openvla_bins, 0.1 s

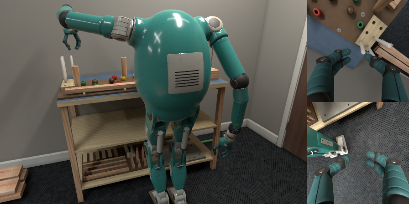R 430 340 1364, -20 79 58, 98 16 13, 39, tips 0 -29 145, 12 28 147, -12 28 147. L -552 -375 1439, 2 93 37, -67 28 -69, 34, tips 0 26 146, 12 -25 147, -12 -25 147. Base. Camera 1237, -1 -93 -37

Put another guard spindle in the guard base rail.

128 128 128 128 128 128 80 128 128 128 128 128 128 128 128 128 128 128 128 128 128 128 70 128 128 128 128 128 128 128 128 128 128 134 128
